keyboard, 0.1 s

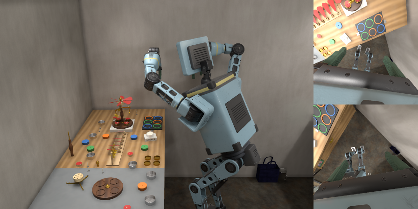R 313 592 2050, 0 100 0, 62 0 78, 110. L -29 573 1909, 0 100 0, 62 0 78, 110. Base. Camera 1779, -1 38 93, 100 3 0

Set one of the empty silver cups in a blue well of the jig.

B 17 14 -1.7
